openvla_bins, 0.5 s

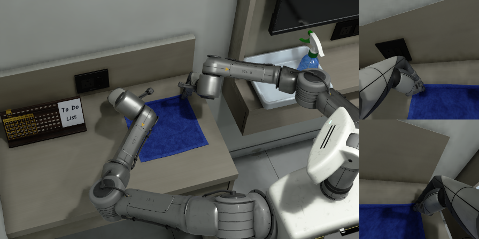R 19 -94 2054, -38 51 77, 12 -80 59, 0, tips 17 41 135, 18 56 136, 7 49 68, -11 46 60. L -183 -47 2006, 21 38 90, 68 61 -41, 0, tips 17 -42 135, 18 -56 136, 7 -49 68, -11 -46 60. Camera 1613, 5 -59 -80

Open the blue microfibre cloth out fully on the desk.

128 128 128 128 128 128 50 123 89 139 122 169 140 128 126 136 128 126 136 128 128 128 128 128 128 50 123 167 139 121 88 140 128 129 136 128 130 136
